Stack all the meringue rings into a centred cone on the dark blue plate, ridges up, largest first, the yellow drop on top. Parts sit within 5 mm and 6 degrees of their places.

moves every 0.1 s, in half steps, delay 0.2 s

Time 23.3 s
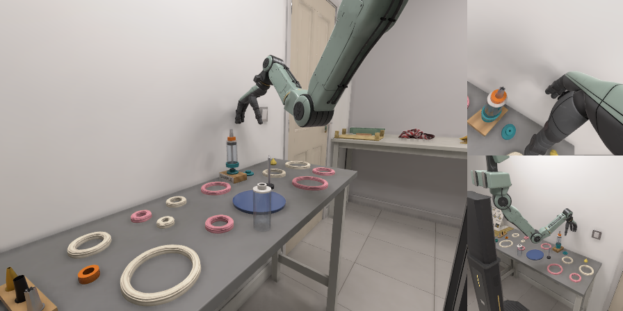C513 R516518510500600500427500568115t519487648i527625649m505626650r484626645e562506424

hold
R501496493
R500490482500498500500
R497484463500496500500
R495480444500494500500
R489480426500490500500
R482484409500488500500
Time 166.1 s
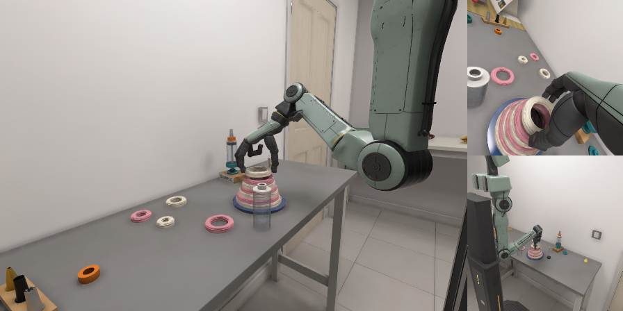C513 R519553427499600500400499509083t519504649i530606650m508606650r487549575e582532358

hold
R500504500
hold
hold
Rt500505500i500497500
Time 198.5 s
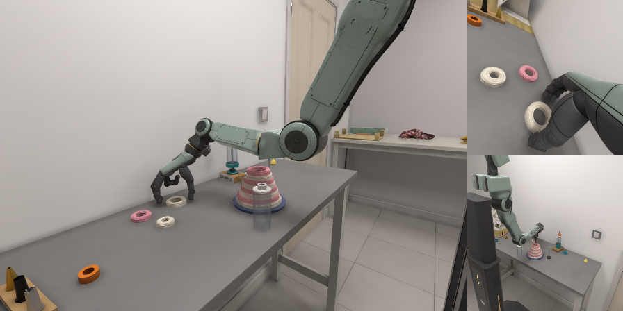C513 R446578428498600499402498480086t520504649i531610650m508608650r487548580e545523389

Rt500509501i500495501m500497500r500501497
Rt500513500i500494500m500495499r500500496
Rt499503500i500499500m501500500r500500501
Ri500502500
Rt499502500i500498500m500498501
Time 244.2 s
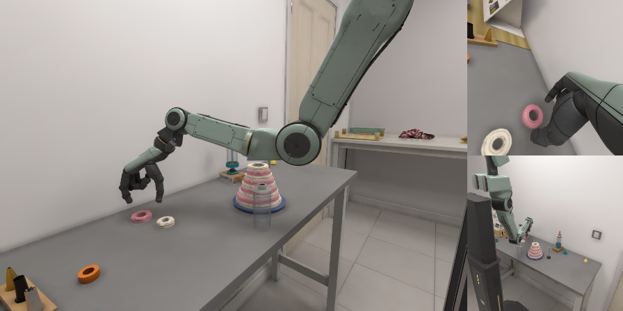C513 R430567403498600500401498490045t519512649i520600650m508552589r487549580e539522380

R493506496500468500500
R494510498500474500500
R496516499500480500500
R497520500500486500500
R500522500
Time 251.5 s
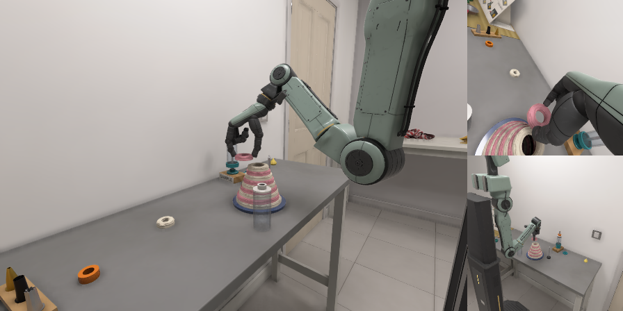C513 R509538425497600500401497513033t519518648i519587650m508553581r487550572e577532368

R525524508
R509524502
R502516501
R500510500
Rt500507500
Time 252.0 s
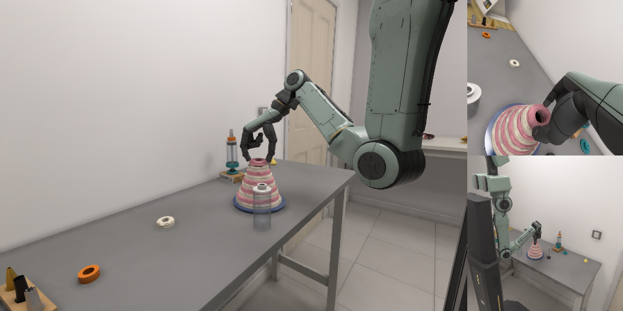C513 R519543427498600500402498519032t519518648i520586649m508553581r487550572e581532361

hold
hold
R500504500
R500506500
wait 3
Rt500503500i500497500
Rt500501500i500500501
Rt500499500i500501500
hold
Rt500499500i500501499
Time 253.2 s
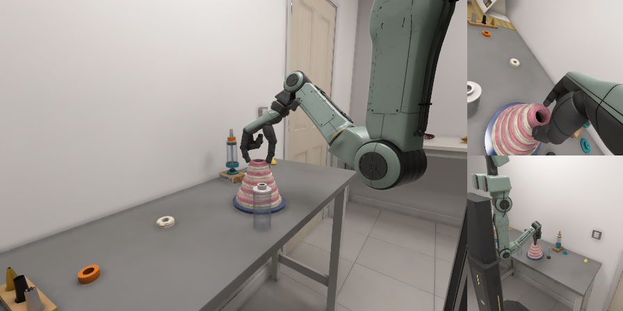C513 R519544427499600500402499519033t519518649i519587650m508553581r487550572e581532360

Rt500499500i500501500
Rt500495500i500505500
Rt500492500i500512501m500499504r500499504
Rt501490500i501515500m500499506r500499506
Rt501495500i500509500m500500506r500499506
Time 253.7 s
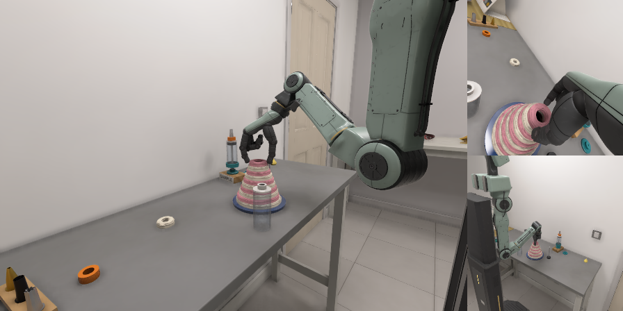C513 R519544427499600500402499519037t519515649i519590650m508553581r487550572e581532360

Rt501500500m500500504
Rm500500503r500500502
R500494500t500502500
R500480500
R498468499
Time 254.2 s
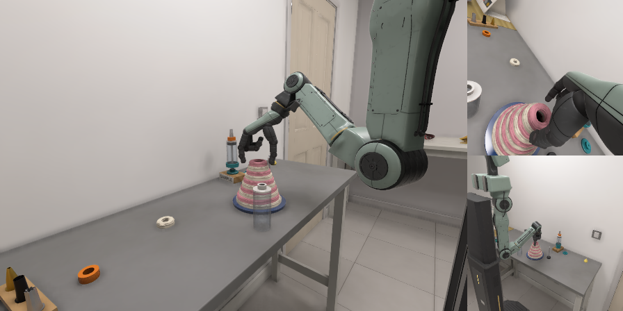C513 R519544427499600500402499519050t520509649i519603650m508552589r487548579e581532360

R494460498
R484464492
R467476483500496500500
R448492472500494500500
R430508462500492500500
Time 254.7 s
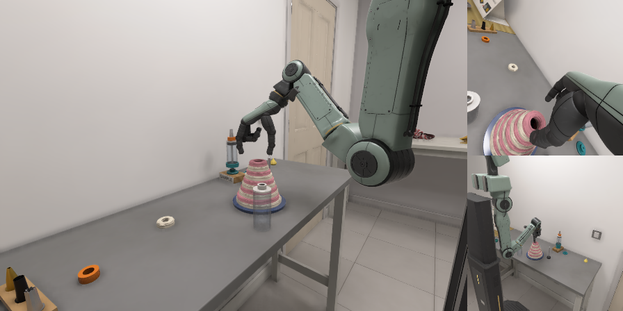C513 R516535426498600500402498519049t520509649i519603650m508552589r487548579e579532365

R417524456499490502500
R412534455499490502500
R411542457499490502500
R412546458500490503500
R414550460500490503500
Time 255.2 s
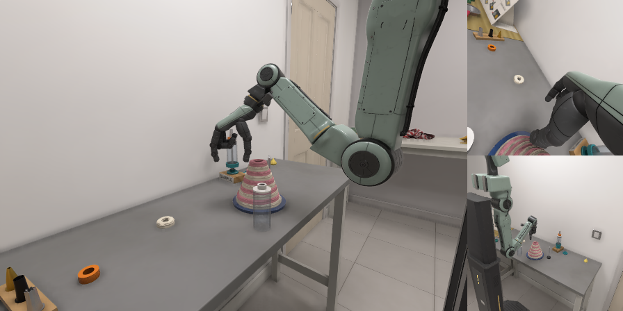C513 R495541415499600500401500510049t520509649i519603650m508552589r487548579e576532367

R414554460500490503500
R414554460500490503500
R416554461500490503500
R417556459500490503500
R417554459500490503500
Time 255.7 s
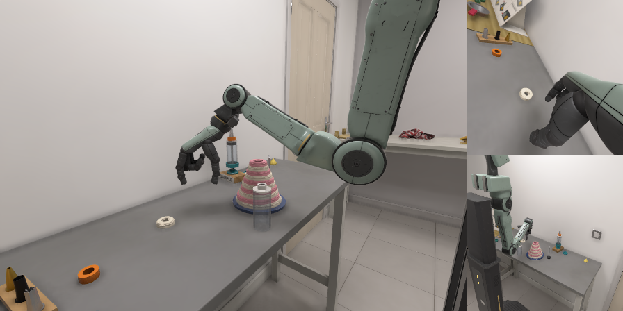C513 R470555403500600500400500500049t520509649i519603650m508552589r487548579e570532369

R424552463500492503500
R439552470500494503500
R459546481499496504500
R479536491
R494524498
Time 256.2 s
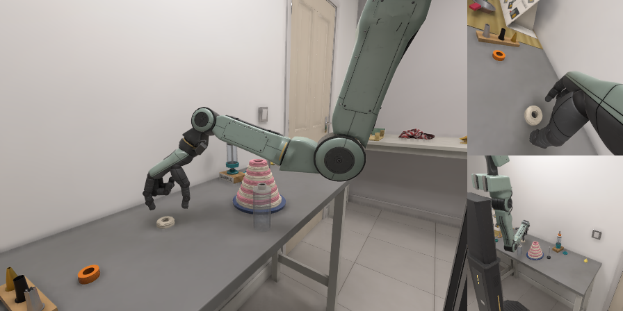C513 R450569393500600500400500492049t520509649i519603650m508552589r487548579e560530371

R500510500500500500500
R502502501
hold
hold
R500512500t500503500i500496500
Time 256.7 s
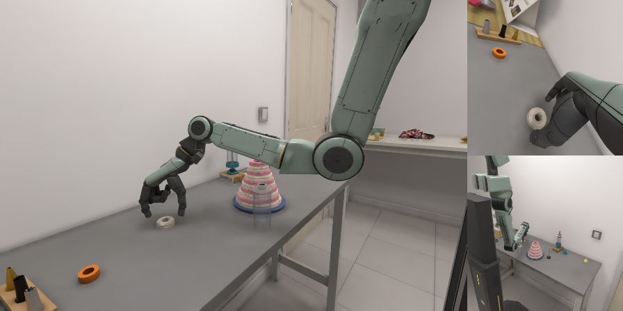C513 R449573393499600500400499492049t520509649i519603650m508552589r487548579e559530371

R500524500t500505500i500495500
R500526500i500495500
R499522502t500504500i500495500
R499516502t500504500
R500510500i500497500
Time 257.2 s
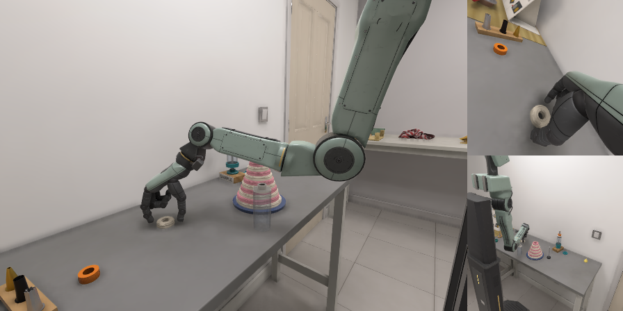C513 R449578393499600500400499492042t520514649i519598650m508552589r487548579e559530371

Rt500508500i501493500m500500497r500500497
Rt500512499i501490499m500499496r500500496
Rt500512499i501491499m500500496
Rt499502500i499506500m500500503r500500503
hold
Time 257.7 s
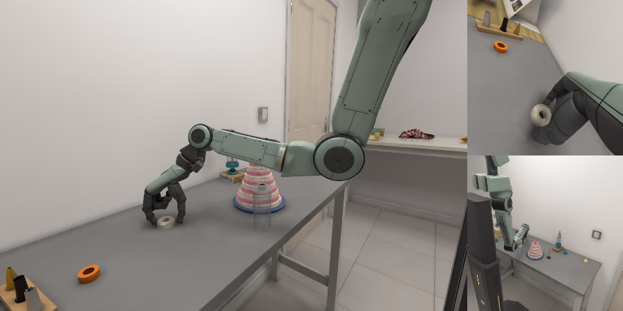C513 R449579393500600500400499492033t520517649i520587649m508552586r487549576e559530371

hold
R502508501500498503500t500502500i500497500
Rt500505500
Ri500495500
Rt499505500i500496500
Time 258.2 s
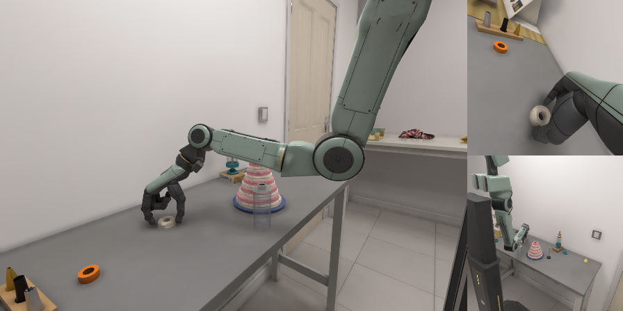C513 R449579393499600500400499491035t520518649i519592650m508552590r487549580e559530371

Ri500496500
Rt499505500i500496500
Ri500496500
R500510500t499506500i500496500
Ri500496500
Rt499504500i500499500
Rt500508499i501495499m500500498r500500498
Rm500500496r500500496
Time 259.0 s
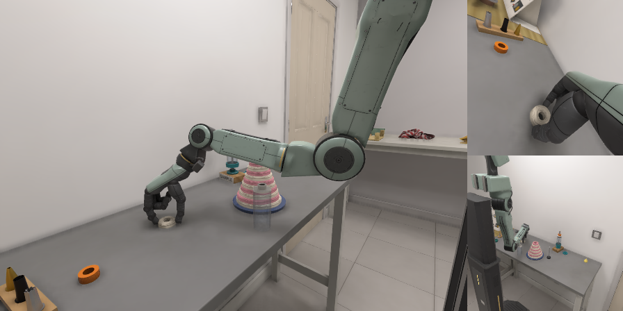C513 R449579393499600500400499491029t520520649i520584650m508552590r487549580e559530371

Rt500510499i501494499
Rm500500496r500500496
Rm500500496
Rr500501497
Rm500501497
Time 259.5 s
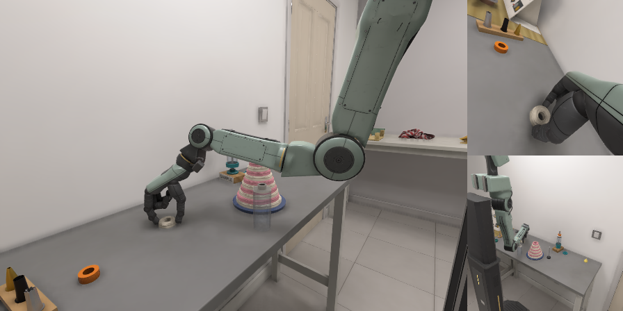C513 R449579393499600500400499491028t520520649i520582650m508552585r487549575e559530371

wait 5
R500508500
R500506500
R498504499
R498502499
R500500500
hold
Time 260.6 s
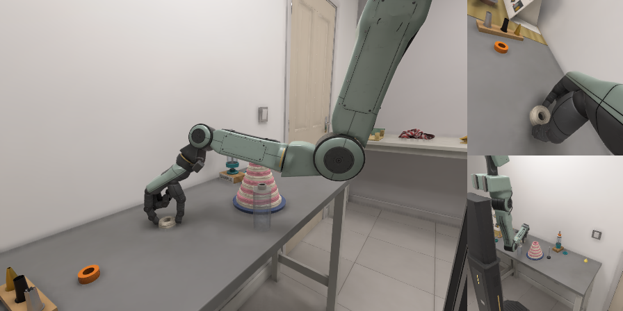C513 R449579393499600500400499491028t520520649i520583650m508553581r487550572e559530371

R500496500
R500492500
R500488500
R503482503
R514466509500502500500
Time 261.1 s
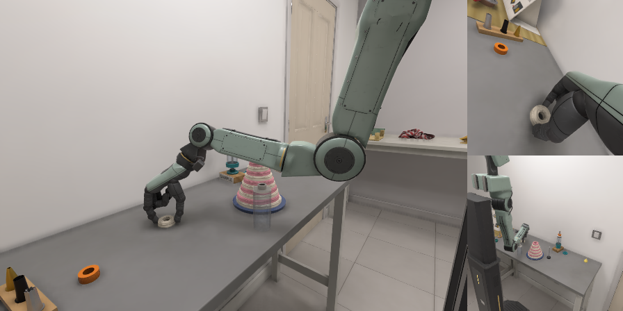C513 R449578393498600500400498491027t520522649i520583650m508553581r487550572e560530371

R528450516500504500500
R549444525500506500500
R568444534500508500500t501507499i500493499
R576446540498508499500
R578446541500508497500
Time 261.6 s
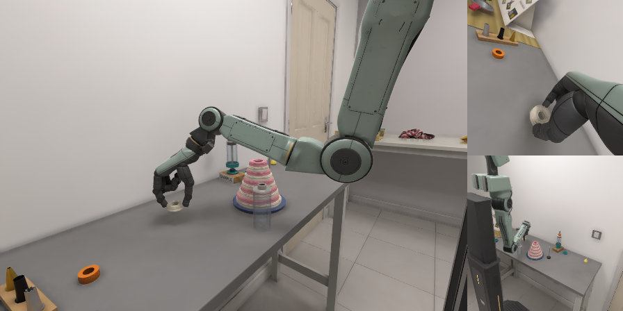C513 R457566397498600500400498495026t520523649i520583650m508553581r487550572e563531370

R577446538500508497500
R577448538500510497500
R579450540500510497500
R579450540500508497500
R579450540500508497500
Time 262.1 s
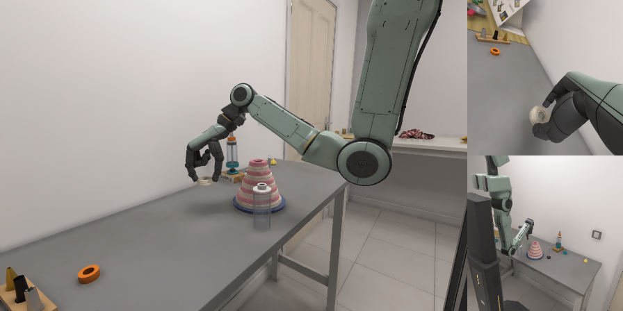C513 R479551408497600500400497504026t520523649i520583650m508553581r487550572e573532368

R579452540500510497500
R582456539500510497500t501508499i501493499
R583462541500510497500
R585474542500510497500
R582490539500508497500
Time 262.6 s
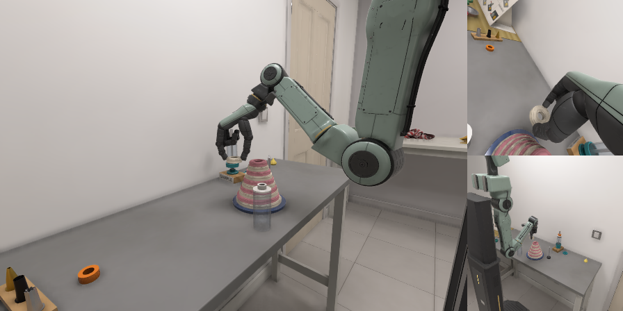C513 R499538418497600500401497512025t520523649i520583650m508553581r487550572e577532367

R564506530501506498500
R541518519501506498500
R521524509
R506524502
R500516500
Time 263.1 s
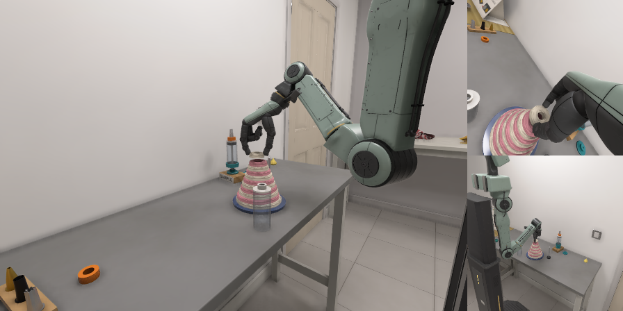C513 R518537427497600500402497519025t521524649i520583650m508553581r487550572e579532364

R499508502
hold
R500502500
hold
hold
Rt500503499i500496499
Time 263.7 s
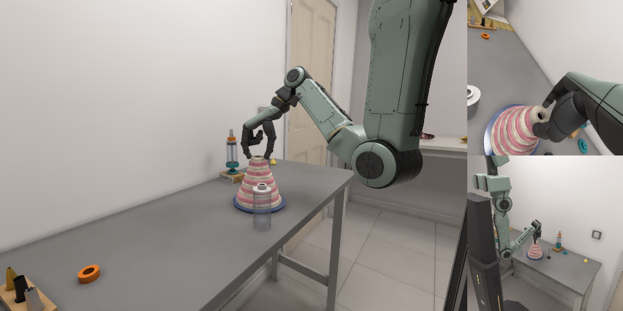C513 R518540427498600500402498519024t521525649i520582650m508553581r487550572e580532362

Rt500501500i500500501
Rt500499500i500501500
hold
Rt500499500i500501499
Rt500499500i500501500
R500502500t500495500i499505500
Rt499491500i499512500m500499504r500499504
Rt499489500i500514500m500499506r500499505
Rt499494500i500508500m499500506r500499505
Rt499499500i500502500m499500504r500500503
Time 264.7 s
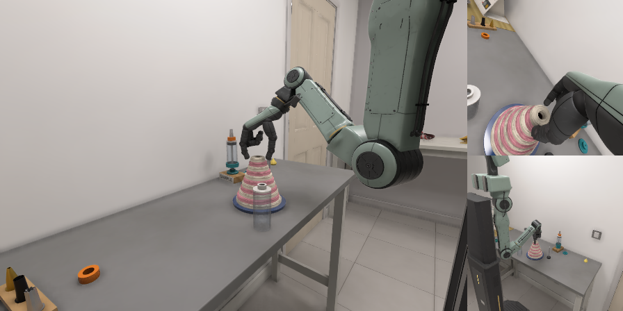C513 R518541427498600500402498519037t520516649i519593650m508552583r487549575e580532362

Rt500503500m500500503r500500502
R500492500
R500480500r500500501
R500470503
R502466504
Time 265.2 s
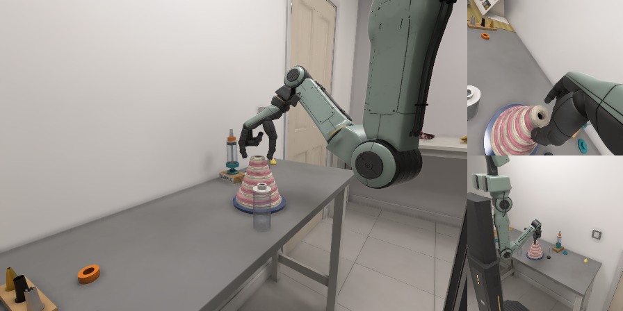C513 R519539427498600500402498519041t520515649i519598650m508552589r487548579e580532362

R503470513498504499500
R507480529497512500500
R513492547496520502500
R516502565494526501500
R520510576494530501500
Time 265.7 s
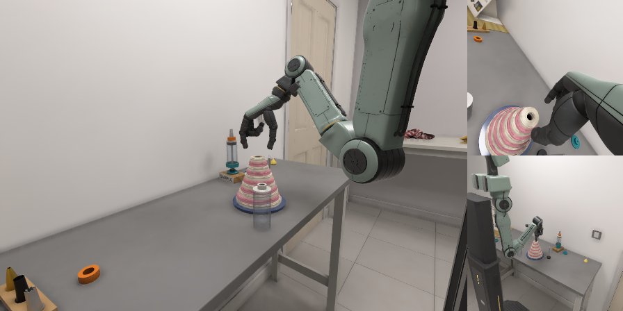C513 R520532432498600499403498526041t520515649i519598650m508552589r487548579e577532369

R520516582496532502500
R520518585497532503500
R522520586496534502500
R522520586496534502500
R523520585497534503500
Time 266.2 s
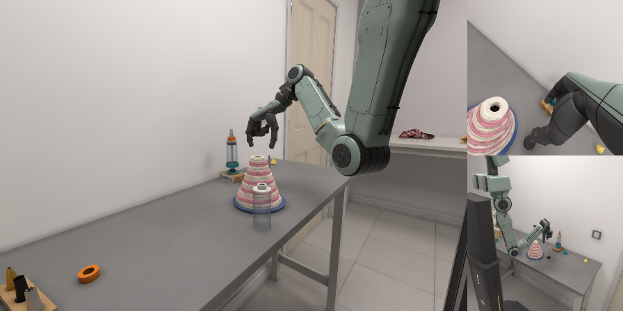C513 R525536454495600494415499553041t520515649i519598650m508552589r487548580e575531378

R523520585499534504500
R523520585499536504500
R523522585497536503500
R522524586499534502500
R522526586500534503500
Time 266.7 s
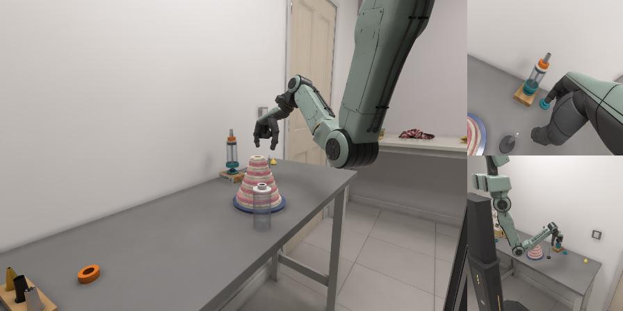C513 R532541477489599492437499578041t520515649i519598650m508552589r487548580e575529388

R523526585501534506500
R523524585501534506500
R523526585500536503500
R523528585500536503500
R523528585502534504500
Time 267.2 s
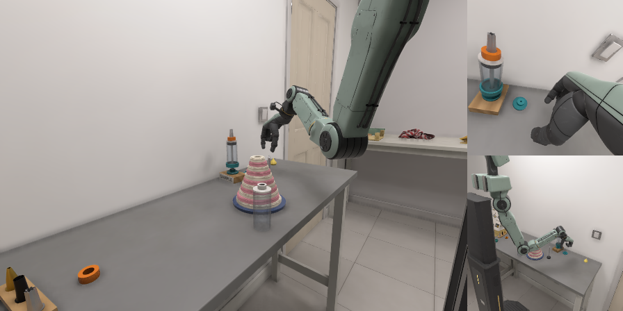C513 R537548499483598494462499593041t520515649i519598650m508552589r487548580e574526398

R523528585503534505500
R523530585503536505500
R525530583502536504500
R523528582502534504500
R521530580503534505500
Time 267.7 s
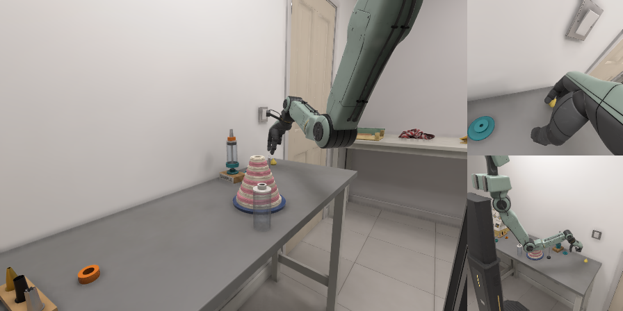C513 R545556525476597500498500600041t520515649i519598650m508552589r487548580e574521410

R523532582503534505500
R521534575503532505500
R517534564505528504500
R511534546504520501500
R505530525503512500500
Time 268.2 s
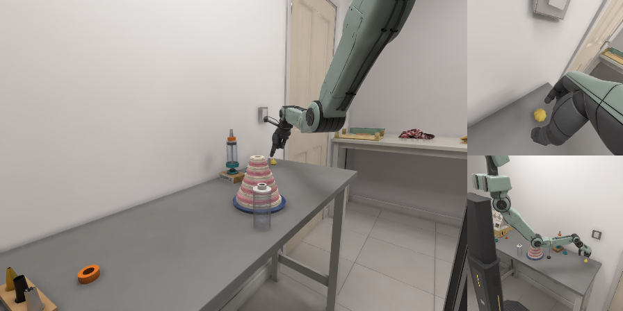C513 R551565548472596508529500596041t520515649i519598650m508552589r487548580e572511426

R501522508
hold
hold
hold
hold
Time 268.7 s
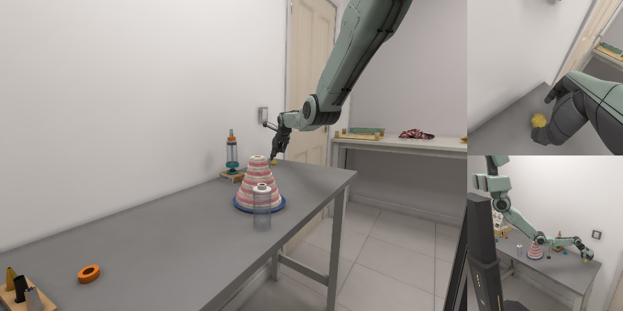C513 R552571553473595511536499593041t520515649i519598650m508552589r487548580e571506432

R499516502t500503500i501497500
R500532500t500505500i501495500
R500534500i500495500
R500528500
R500520500t500506499i500494499m500500498r500500498
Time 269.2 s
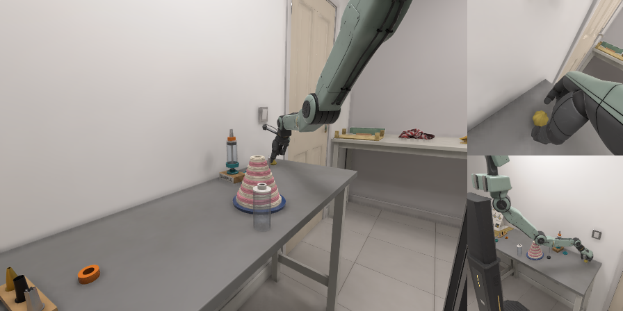C513 R552575553473596511536499593036t520518649i520594650m508552589r487548580e571505432

R501512498t500499500i500499500m499500500r500500501
R500504500t500499500m500500501r500500501
hold
hold
Rt499502500i500496500
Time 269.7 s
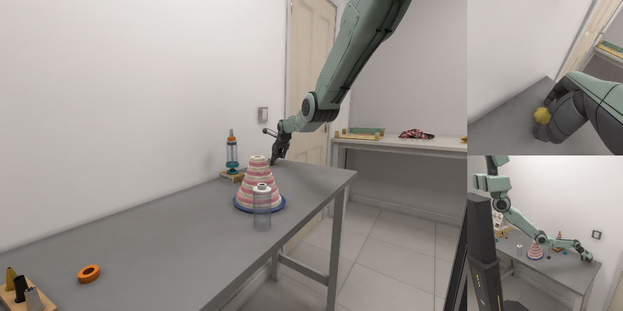C513 R552579553473595512536499593031t520521648i520591650m508552589r487548580e571503434

Rt499504500i500494500
Ri500494500
Rt499504500i500494500
Rt500504500i501494500
Rt500504500i501493500
Rt500505500i501494500
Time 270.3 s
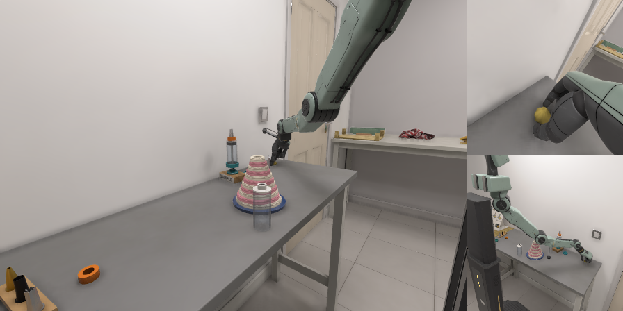C513 R552579553473595511536499593026t520524649i520585650m508552590r487548580e571503434

Rt499505500i500494500
Rt500501500i500498500
R500504500t500505499i501495498m500500499r500500499
Rt500509498i501492497m500499496r500500496
hold
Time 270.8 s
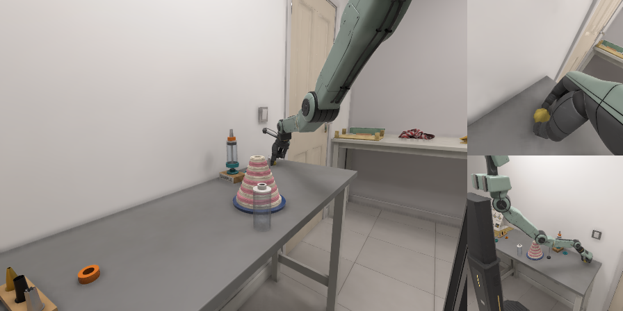C513 R552579553473595511536499593020t520526649i521578651m508552590r487548580e571503434

Rm500500496r500500496
Rm500500496r500500497
Rm500500496r500500497
Rm500500496r500500497
Rm500500496r500501497
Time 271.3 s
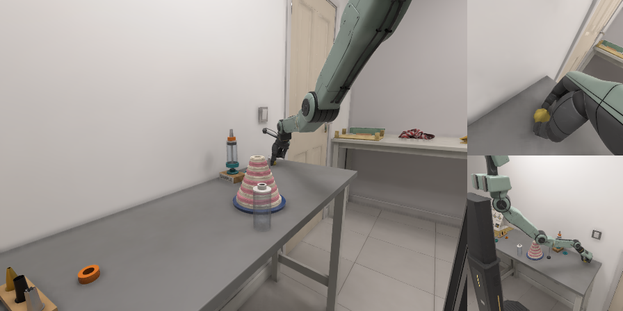C513 R552579553473595511536499593019t520526649i521576650m508552584r487549575e571503434

hold
Rm500500497r500501497
R500502500
R500500500m500501498r500501497
R500498500
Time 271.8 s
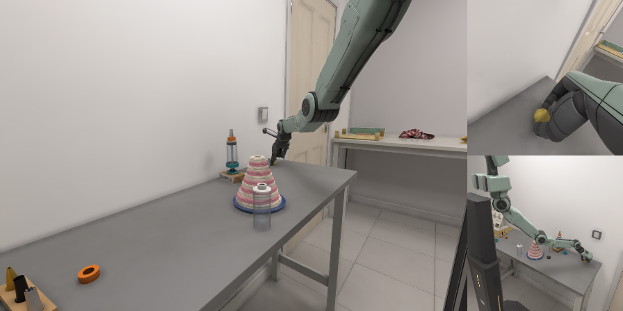C513 R552579553473595511536499593019t520526649i521576650m508552579r487550570e571503434

R502494501
R500492500i501493499m500501499r499501499
R500490500
R498488499
R500484497
